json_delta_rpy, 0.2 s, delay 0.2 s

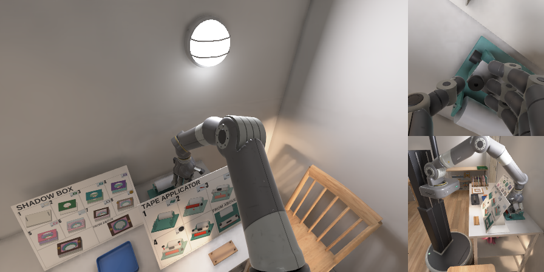R 660 234 95, 0 0 -100, -86 51 0, 33, tips 0 -29 176, 30 26 178, 0 27 178, -30 26 178. Base. Camera 25 155 938, 77 -1 -64, -1 -100 0

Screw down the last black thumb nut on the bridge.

{"arm": {"grip": 0.11, "thumb": {"thumb_x": 0.0, "thumb_y": 5.0, "thumb_z": 0.0}, "index": {"index_x": 0.0, "index_y": -4.4, "index_z": 0.5}, "middle": {"middle_x": 0.0, "middle_y": -10.1, "middle_z": -0.7}, "ring": {"ring_x": 0.0, "ring_y": -10.1, "ring_z": 0.1}}}
